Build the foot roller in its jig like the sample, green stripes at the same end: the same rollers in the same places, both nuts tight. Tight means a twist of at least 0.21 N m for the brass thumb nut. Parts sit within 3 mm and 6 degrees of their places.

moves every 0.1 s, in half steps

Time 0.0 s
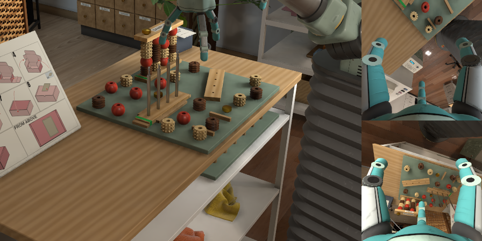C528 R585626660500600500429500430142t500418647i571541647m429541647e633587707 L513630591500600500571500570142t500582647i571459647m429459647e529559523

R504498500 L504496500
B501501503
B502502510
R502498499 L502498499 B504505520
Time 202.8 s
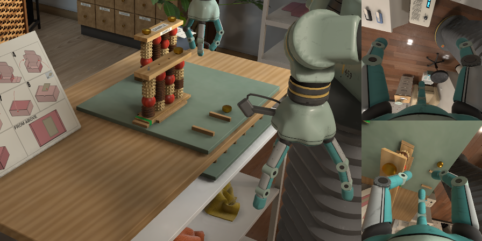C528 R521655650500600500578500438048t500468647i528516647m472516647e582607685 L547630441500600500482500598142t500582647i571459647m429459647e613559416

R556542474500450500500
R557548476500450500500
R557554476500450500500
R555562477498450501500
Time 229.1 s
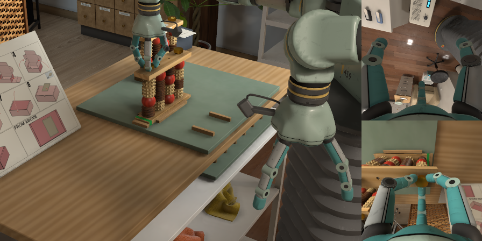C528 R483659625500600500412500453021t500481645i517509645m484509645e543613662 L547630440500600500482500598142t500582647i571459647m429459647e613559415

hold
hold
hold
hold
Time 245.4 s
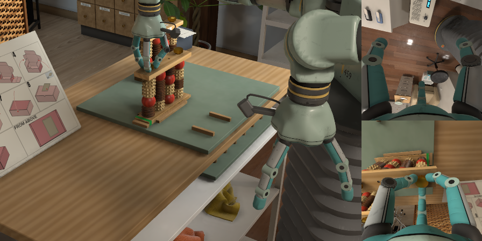C528 R483660625500600500408500462021t500482645i517508646m485510645e543612662 L547630440500600500482500598142t500582647i571459647m429459647e613559415

hold
R504494498i472489483m523482483
hold
Rt500515492i478491488m518486488
R504494498500496500500t500505498i492497497m506495497
R504494498500488500500t500499500i501500500m499500500
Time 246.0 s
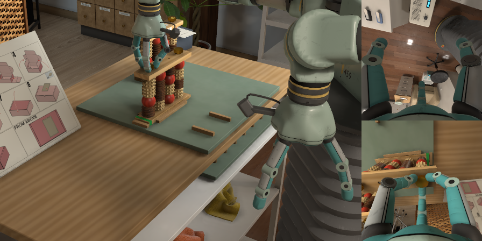C528 R483660625500600500407500463022t500481645i518508646m485511645e543612662 L547630441500600500482500598142t500582647i571459647m429459647e613559415

R504494498500452500500t500498500i501501500m498501500
R504494498500414500500t500497500i502501500m498501500
R504496498500382500500t500497499i502501499m498501499
R502496499501366502500
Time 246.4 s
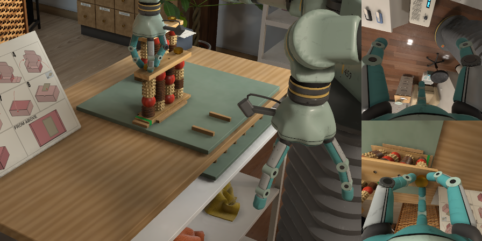C528 R483659625500600500426500433028t500478645i520509646m482512646e543611662 L548630440500600500482500598142t500582647i571459647m429459647e613559415

R503498501501360502500t500499500
R503498501501358502500i502502500m498501500
R503498501500358500500t500499501i502503501m497501501
R503498501500358500500t500498501
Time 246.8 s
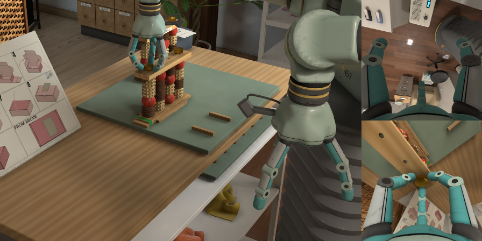C528 R483659625500600500491500400032t500476645i522511646m480513645e543608662 L547630440500600500482500598142t500582647i571459647m429459647e613559415

R503498501500356500500t500498501m498500501
R502496499500356500500t500498501i501501500m498500501
R502496499500356500500
R502496499501364502500
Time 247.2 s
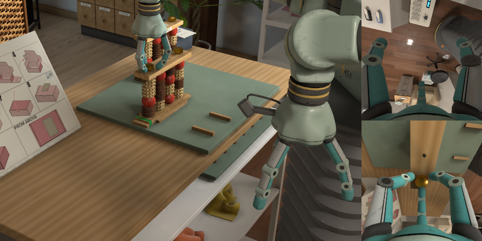C528 R483659625500600500563500422036t500474647i523513646m478513647e543605662 L547630440500600500482500598142t500582647i571459647m429459647e613559415

R502498499501400502500
R504498500500440500500
R504498500500474500500
hold
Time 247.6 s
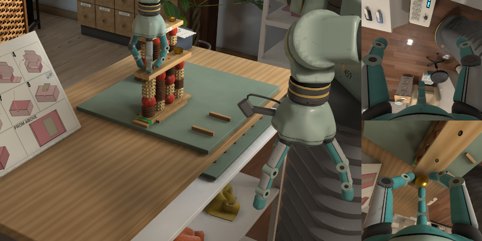C528 R483659625500600500589500455037t500474647i523513646m477513647e543603662 L547630440500600500482500598142t500582647i571459647m429459647e613559415

hold
hold
Rt500504500i497499500m504498500
R503496501500502500500t500511500i490495500m510494500
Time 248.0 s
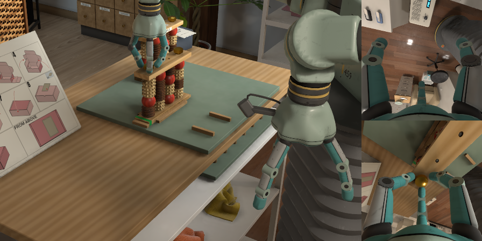C528 R483659624500600500590500457033t500476647i522512646m479512647e543603662 L547630440500600500482500598142t500582647i571459647m429459647e613559415

R503496501500504500500t500511500
Rt500505497i493496497m507496496
R502498499500504500500t500512493i486492491m515491490
R502498499500506500500t500518489i478487485m523487484
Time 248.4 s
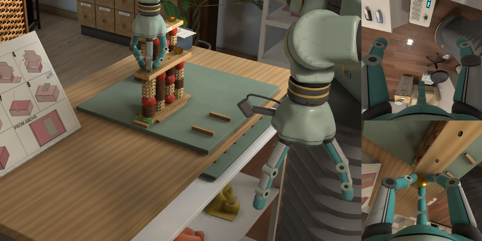C528 R483659625500600500589500455023t500480646i517510646m483509646e543603662 L547630440500600500482500598142t500582647i571459647m429459647e613559415

R502496499500520500500t500520489i477486484m525486483
R502494499500534500500t500520489i476486484m525486483
R504494498500548500500
R504494500500554500500i476486483m524484483
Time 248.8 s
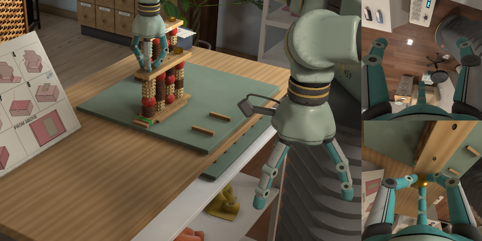C528 R483659625500600500582500443021t500481645i517508645m486510645e543604662 L547630440500600500482500598142t500582647i571459647m429459647e613559415

R504494500500556500500i475487483
R504494500500556500500i474489483m521483483
R504494500500556500500i472491483m520482484
R504494500500554500500
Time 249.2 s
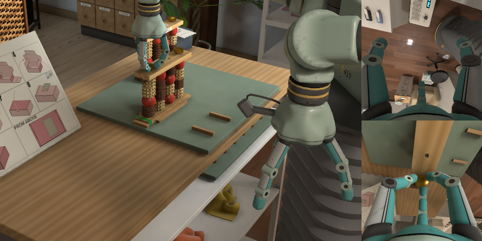C528 R483659624500600500559500419021t500481645i518506645m487511645e543605662 L547630440500600500482500598142t500582647i571459647m429459647e613559415

R503494501500546500500m519480484
R503494501501536502500
R503494501500526500500i471492483
R504494500500522500500
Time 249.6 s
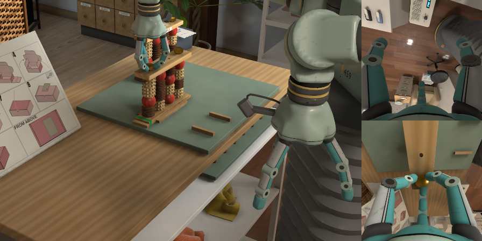C528 R483659625500600500543500410021t500481645i518506645m487512645e543606662 L547630440500600500482500598142t500582647i571459647m429459647e613559415

R504494500500520500500i471493483m518478484
R504496498500498500500
Ri470494483m517477484
hold
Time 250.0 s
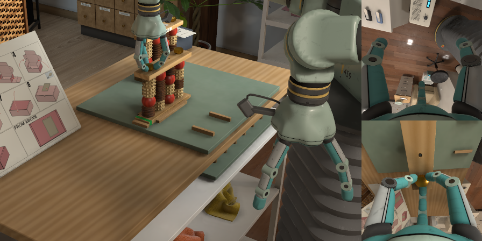C528 R483659624500600500542500409021t500481645i518507645m487511645e543606662 L547630440500600500482500598142t500582647i571459647m429459647e613559415

R503496501
hold
Rt501516491i476493486m517483487
Rt500506497i490498496m506493496
Rt500499500i501500500m499500500
Rt500498500i501501500m498501500
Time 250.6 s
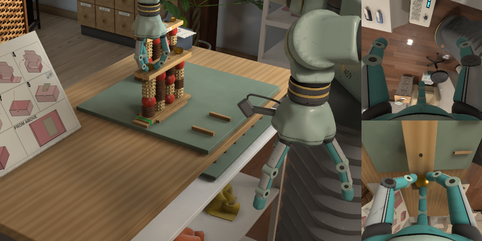C528 R483659625500600500543500410023t500480646i519507646m486512645e543606662 L547630440500600500482500598142t500582647i571459647m429459647e613559415

Rt500497500i502502500m497501500
Rt500497500i503503500m497501500
Rt500489500i509508500m488505500
Rt500481501i516512501m481508501
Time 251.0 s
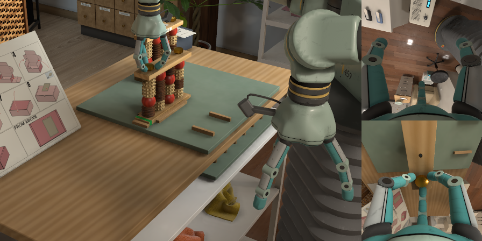C528 R483659625500600500543500410034t500474646i523510646m481514646e543606662 L548630440500600500482500598142t500582647i571459647m429459647e613559415

Rt500483501m483508501
Ri509507501
Ri504503500m495502500
hold
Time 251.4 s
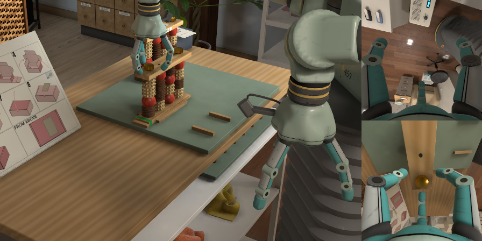C528 R483659625500600500543500410069t500458647i537521647m464521646e543606662 L547630440500600500482500598142t500582647i571459647m429459647e613559415

Ri501501500
R504494498
R504488498
R504470498
R506450499
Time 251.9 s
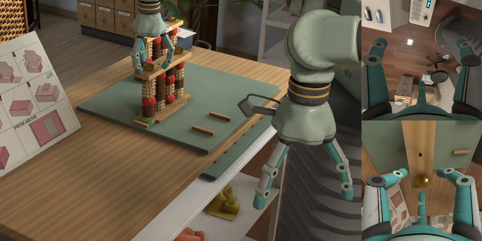C528 R483657624500600500543500410069t500458647i537521647m463521646e543605662 L547630440500600500482500598142t500582647i571459647m429459647e613559415

R524426495
R548408489
R579406483
R601414479
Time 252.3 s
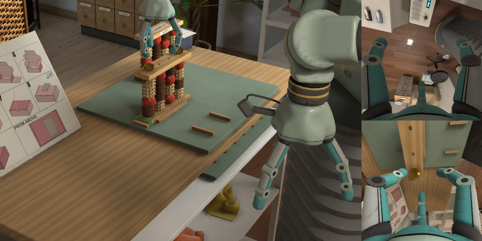C528 R488646623500600500543500409069t500458647i537521647m463521646e545600664 L547630440500600500482500598142t500582647i571459647m429459647e613559415

R606432476
R599448479500500500500
R579466483
R556478488
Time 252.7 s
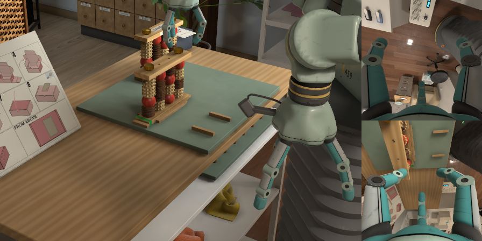C528 R504637620499600500543500410069t500458647i537521647m463521646e552597669 L548630440500600500482500598142t500582647i571459647m429459647e613559415

R534488492
hold
hold
hold
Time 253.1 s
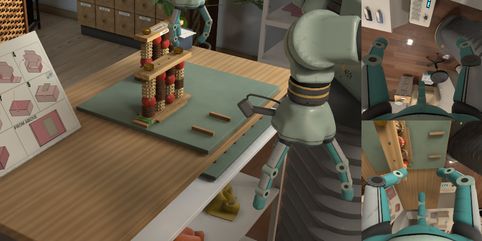C528 R508636619500600500543500409069t500458647i537521647m463521646e553597670 L547630440500600500482500598142t500582647i571459647m429459647e613559415

hold
hold
hold
hold
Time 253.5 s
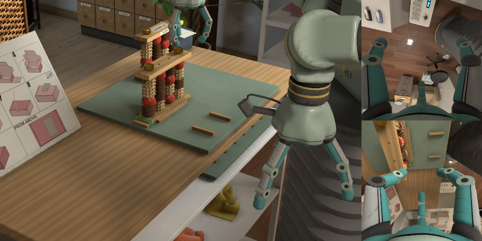C528 R508636619500600500543500410069t500458647i537521647m463521646e553596670 L548630440500600500482500598142t500582647i571459647m429459647e613559415

hold
hold
hold
hold
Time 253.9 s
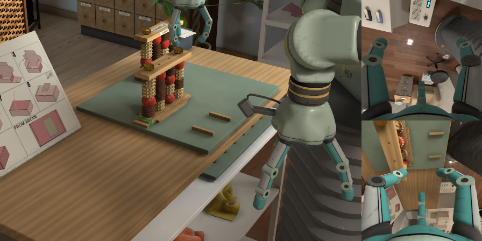C528 R508636619500600500543500410069t500458647i537521647m463521646e553596670 L547630440500600500482500598142t500582647i571459647m429459647e613559415

done
